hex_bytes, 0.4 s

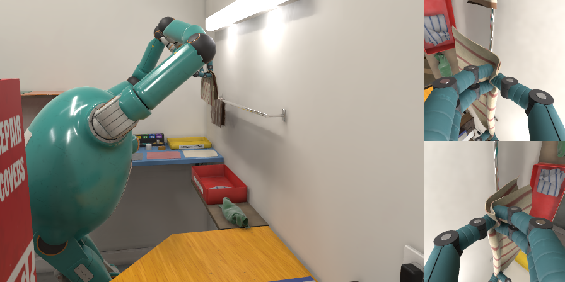R -12 23 1608, 63 70 34, -70 70 -15, 0, tips 0 -6 144, 12 6 146, -12 7 145. L -50 22 1798, 71 70 -8, 70 -69 15, 0, tips 0 5 143, 12 -9 146, -12 -8 146. Base. Camera 1276, 0 18 98, 100 0 0

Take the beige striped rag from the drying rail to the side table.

90299D8956B47CE7CAFFF80080080080080080080080080073B6208BD91A82A742FFF800800800800800800800800800800800800
